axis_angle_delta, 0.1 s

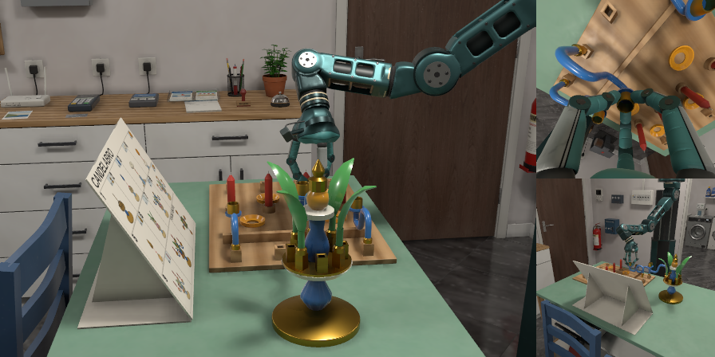R 493 -299 138, 2 -3 -100, -32 -95 2, 19, tips 0 -17 152, 15 9 151, -16 9 152. Base. Camera 1272 676 571, -53 -78 -32, -83 56 -1

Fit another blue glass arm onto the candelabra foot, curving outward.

position: 2.3 -0.7 3.3; rotation: -0.61 -0.70 0.37 7.6; gripper: 0.4; thumb: 0.0 1.9 -1.0; index: -2.1 -1.2 -1.3; middle: 2.3 -1.2 -1.4
base: 0.0 0.0 0.0
